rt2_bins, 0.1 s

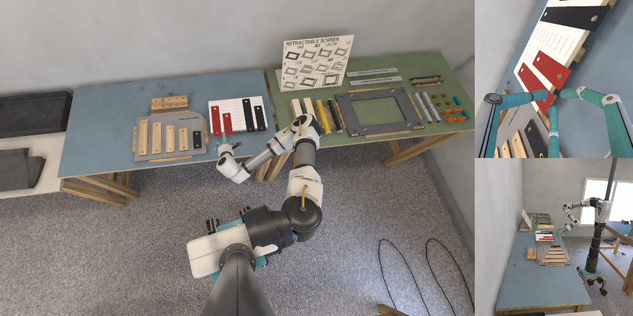R 550 -109 99, 78 -14 -61, -59 11 -80, 23, tips 0 -18 199, 16 9 199, -16 9 199. Base. Camera 30 -24 1136, 34 -11 -93, -30 -95 0

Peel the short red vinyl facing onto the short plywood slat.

0 127 125 128 128 129 128 221 128 128 128 128 128 128 128 128 128 128 128 128
